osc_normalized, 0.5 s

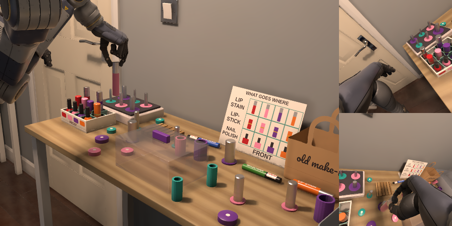R 444 -20 261, 10 13 -99, 79 -61 0, 8, tips 15 32 124, 15 64 125, 7 45 63, -10 42 56, -22 42 51. L 382 379 192, 0 0 -100, -100 0 0, 96, tips 15 12 123, 21 -106 124, 4 -106 125, -13 -107 122, -28 -104 102. Base. Camera -341 -1016 539, 68 65 -33, 70 -72 2

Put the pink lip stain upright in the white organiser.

[0.215, 0.747, 0.002, -0.005, -0.005, 0.284, 1.00, 0.000, 0.000, 0.000, 0.000, 0.000, 0.000, 0.000, 0.000, 0.000, 0.000, 0.000, 0.000, 0.000, 0.000, 0.000, 0.000, 0.000, 0.000, 0.000, 0.000, 0.000, -1.00, 0.000, 0.000, 0.000, 0.000, 0.000, 0.000, 0.000, 0.000, 0.000, 0.000, 0.000, 0.000, 0.000, 0.000, 0.000, 0.000, 0.000, 0.000]
